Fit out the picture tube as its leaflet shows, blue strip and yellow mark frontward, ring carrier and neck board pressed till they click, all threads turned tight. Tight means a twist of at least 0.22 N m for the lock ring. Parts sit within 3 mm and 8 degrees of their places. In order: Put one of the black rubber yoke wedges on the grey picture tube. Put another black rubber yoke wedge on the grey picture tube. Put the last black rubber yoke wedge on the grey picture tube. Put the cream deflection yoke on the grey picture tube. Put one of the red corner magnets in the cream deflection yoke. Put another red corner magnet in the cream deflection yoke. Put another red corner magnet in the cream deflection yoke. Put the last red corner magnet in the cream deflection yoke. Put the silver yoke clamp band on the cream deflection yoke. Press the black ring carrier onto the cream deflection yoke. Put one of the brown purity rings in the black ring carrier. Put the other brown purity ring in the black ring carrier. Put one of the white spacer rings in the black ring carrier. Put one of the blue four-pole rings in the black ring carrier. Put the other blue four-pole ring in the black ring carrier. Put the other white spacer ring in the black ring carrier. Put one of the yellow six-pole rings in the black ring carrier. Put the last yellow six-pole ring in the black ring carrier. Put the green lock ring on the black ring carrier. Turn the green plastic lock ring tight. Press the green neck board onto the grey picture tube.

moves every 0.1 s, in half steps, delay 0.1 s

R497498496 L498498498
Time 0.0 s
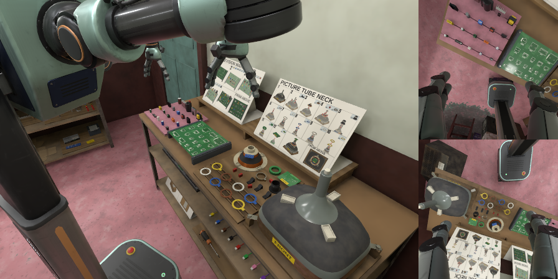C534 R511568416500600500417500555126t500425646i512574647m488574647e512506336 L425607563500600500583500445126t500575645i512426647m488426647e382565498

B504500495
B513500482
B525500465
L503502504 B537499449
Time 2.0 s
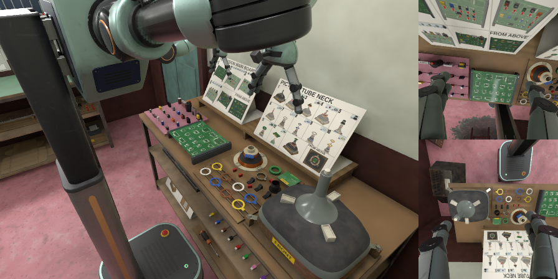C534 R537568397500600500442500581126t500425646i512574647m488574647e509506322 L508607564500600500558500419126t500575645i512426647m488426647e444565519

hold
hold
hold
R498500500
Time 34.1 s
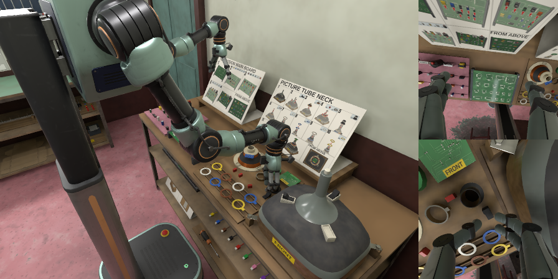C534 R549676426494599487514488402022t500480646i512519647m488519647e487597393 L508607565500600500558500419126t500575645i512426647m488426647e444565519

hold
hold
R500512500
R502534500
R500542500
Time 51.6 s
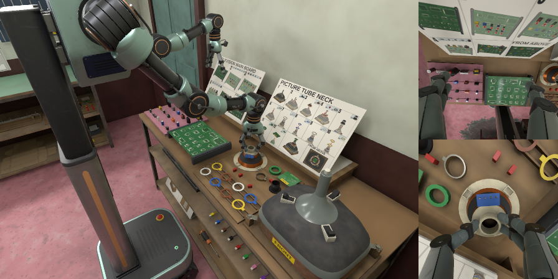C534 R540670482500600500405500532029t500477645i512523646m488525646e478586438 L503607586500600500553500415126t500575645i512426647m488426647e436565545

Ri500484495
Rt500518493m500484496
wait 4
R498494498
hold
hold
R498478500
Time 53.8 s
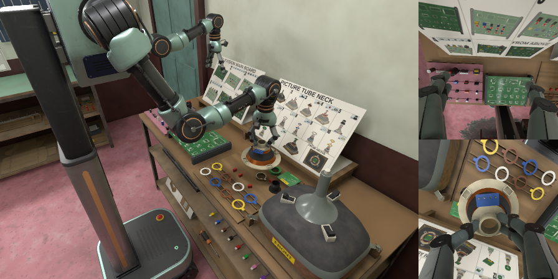C534 R546640450500600501413500550029t500478645i512522647m488524647e477594410 L503607586500600500553500415126t500575645i512426647m488426647e436565545

R516428412498518500500
R517426414500518500500
R517422418500518500500
R518420420500516502500
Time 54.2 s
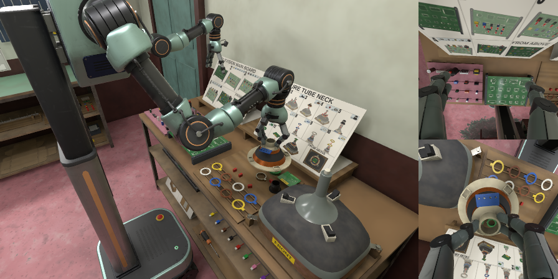C534 R549626432500600500420500560029t500478645i512522647m488524647e483589392 L503607586500600500553500415126t500575645i512426647m488426647e436565545

R520418422500516502500
R521418426500516500500
R523414426500518500500
R525418427500518500500
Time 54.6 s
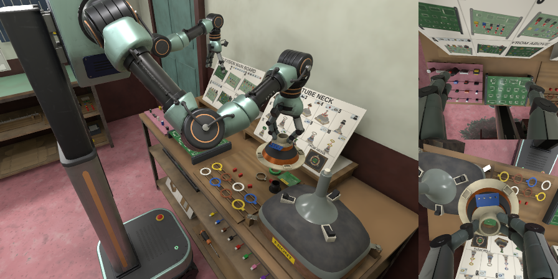C534 R554610415500600500428500570029t500478645i512522647m488524647e490576374 L503607586500600500553500415126t500575645i512426647m488426647e436565545

R528420423500518500500
R530426420500516500500
R534434420500516500500
R541450413498518500500
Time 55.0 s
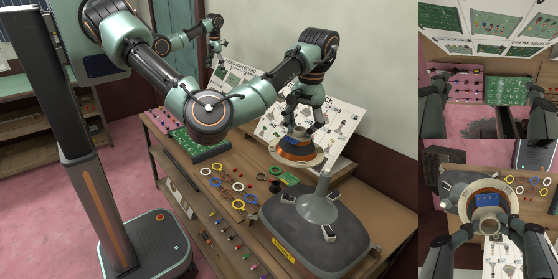C534 R561595400500600501437499578029t500478645i512522647m488524647e494561362 L503607586500600500553500415126t500575645i512426647m488426647e436565545

R542470410498516500500
R539494413500514498500
R529516429500510498500
R515532455
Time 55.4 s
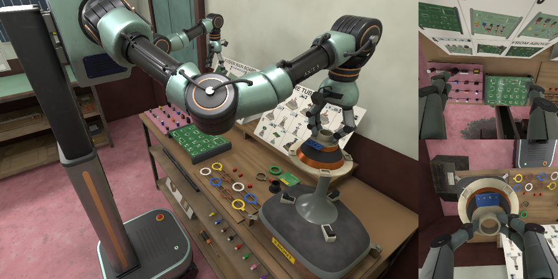C534 R570589381499600501447499585029t500478645i512522647m488524647e497553359 L503607586500600500553500415126t500575645i512426647m488426647e436565545

R503540483
R496556499
R496566503
R496566503
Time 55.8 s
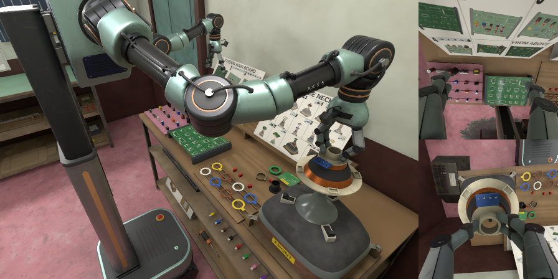C534 R573598375500600501449499586029t500478645i512522647m488524647e496554359 L503607586500600500553500415126t500575645i512426647m488426647e436565545

R496550501
R494526501i500485495m500484494
R494504501
hold
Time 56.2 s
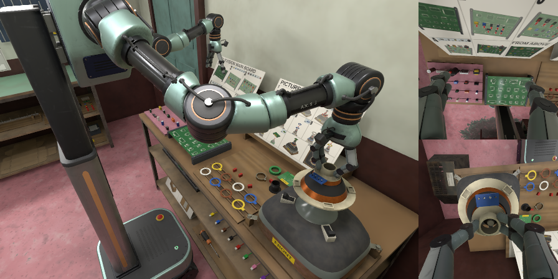C534 R573610375499600501449499586029t500478645i512522647m488524647e495559361 L503607586500600500553500415126t500575645i512426647m488426647e436565545

hold
hold
hold
R494494501
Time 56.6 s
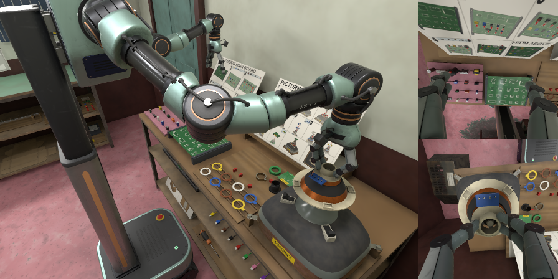C534 R573610375500600500449499586029t500478645i512522647m488524646e494559361 L503607586500600500553500415126t500575645i512426647m488426647e436565545

hold
hold
hold
R496502503500502500500
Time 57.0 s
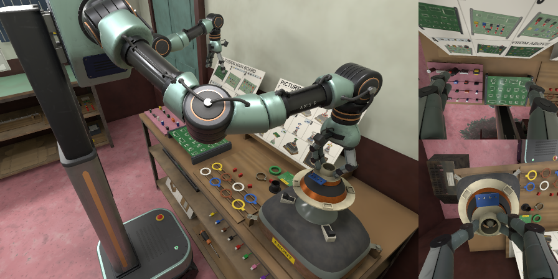C534 R573610375500600500449499586029t500478645i512522647m488524646e494559360 L503607586500600500553500415126t500575645i512426647m488426647e436565545

R496512503
R496522503
R496528501
R496544501
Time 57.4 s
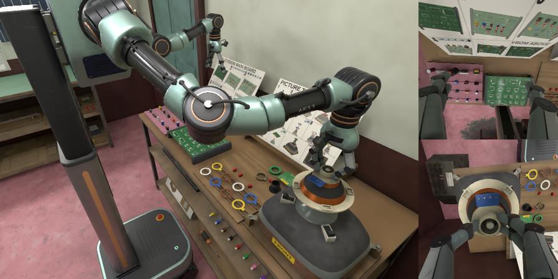C534 R573613376500600500449499586029t500478645i512522647m488524646e494560362 L503607586500600500553500415126t500575645i512426647m488426647e436565545

R496556501
R496560501
R496550503
R496530503
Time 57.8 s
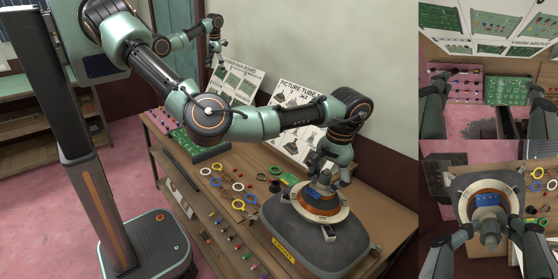C534 R573625376499600501449499586029t500478645i512522647m488524646e494565365 L503607586500600500553500415126t500575645i512426647m488426647e436565545

R496518501
hold
R496498501
hold
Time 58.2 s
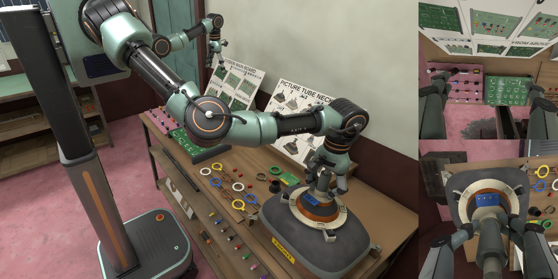C534 R573630376500600501449499586029t500478645i512522646m488524646e493567367 L503607586500600500553500415126t500575645i512426647m488426647e436565545

R496498501
R496496501
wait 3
R498498500t500516495i500487497m500486496
Rt500507498i500495499m500494499
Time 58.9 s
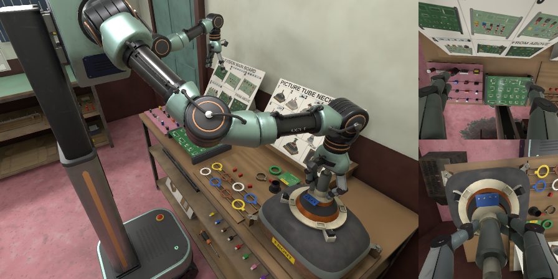C534 R573631376500600500449499586029t500478645i512522646m488524646e493567367 L503607586500600500553500415126t500575645i512426647m488426647e436565545

Rt500499500i500501500m500501500
R496498501t500498500i500502500m500502500
Rt500497500i500503500m500503500
Rt500497500i500504500m500503500
Rt500492500i500509500m500507500
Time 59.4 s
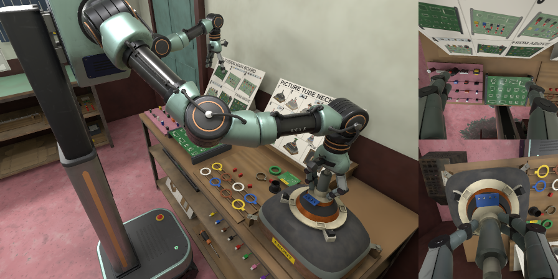C534 R573631376500600501449499586035t500474645i512525647m488527646e494567367 L503607586500600500553500415126t500575645i512426647m488426647e436565545

Rt500492500i500510500m500505500
Ri500509500m500503500
Rt500498500i500506499
hold
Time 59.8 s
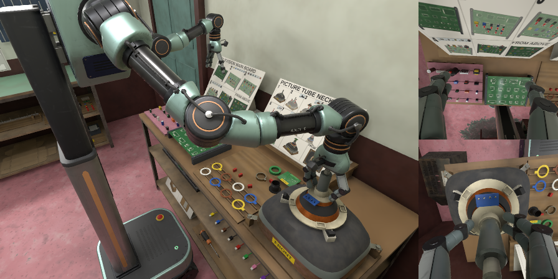C534 R573631376500600501449499586050t500467645i512534647m488532647e494567367 L503607586500600500553500415126t500575645i512426647m488426647e436565545

Ri500499500
Ri500497500
Ri500497501
hold
R498496500
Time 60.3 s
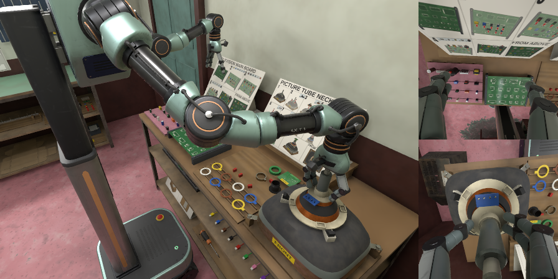C534 R573631376500600501449499586049t500466645i512534647m488532646e494567367 L503607586500600500553500415126t500575645i512426647m488426647e436565545

R496478501i500499500
R496454501t500502500i500497500m500498500
R496422499t500511500i500489500m500489500
R494404501t500512500i500488500m500488500
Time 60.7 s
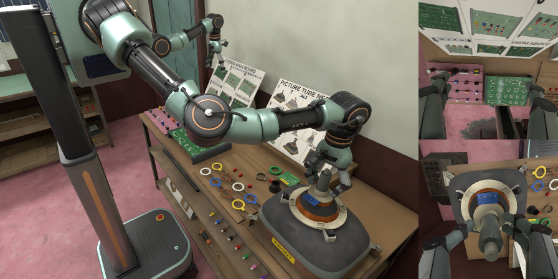C534 R573625376500600500449499586047t500468645i512532647m488531647e494566366 L503607586500600500553500415126t500575645i512426647m488426647e436565545

R485406510502508500500t500502500i500498500m500499500
R474426524502516502500t500507498i500493498m500494498
R457456547502522502500t500501500i500498500m500499500
R442484568503524504500t500509498i500492499m500492499
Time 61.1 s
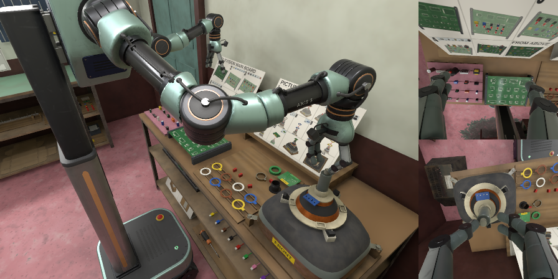C534 R570608379500600501456499590028t500477645i512522646m488522646e493559359 L503607586500600500553500415126t500575645i512426647m488426647e436565545

R436512581503526504500t500514495i500489497m500489497
R438534585503528504500t500499501i500499501m500500501
R443548588502530502500t500495502i500503501m500503501
R449554587502530502500t500493503m500505502
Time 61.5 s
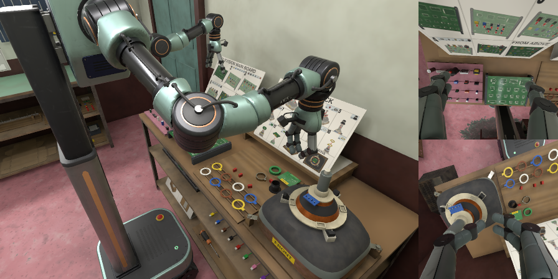C534 R557612396498600502474497597015t500484643i512516646m488517645e489562357 L503607586500600500553500415126t500575645i512426647m488426647e436565545

R451558587503530504500
R451560587505528503500
R451558587504528501500
R449560587502530500500
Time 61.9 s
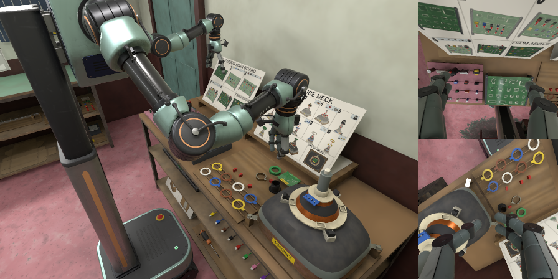C534 R547626416497600505498495600023t500480645i512519646m488520647e482581370 L503607586500600500553500415126t500575645i512426647m488426647e436565545

R451560587502530500500
R450560583502528502500
R450562581502528502500
R450564581502530502500
